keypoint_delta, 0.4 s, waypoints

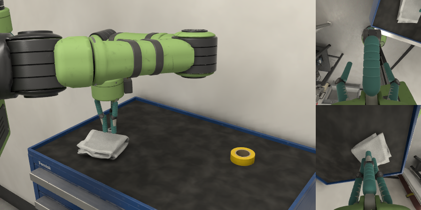R -136 484 951, 0 100 -1, -32 -1 -95, 15. L -393 310 937, 0 100 0, 99 0 13, 102. Camera 1517, -1 41 91, 100 2 0

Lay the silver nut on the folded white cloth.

R472512511495500488505500516 L500500500
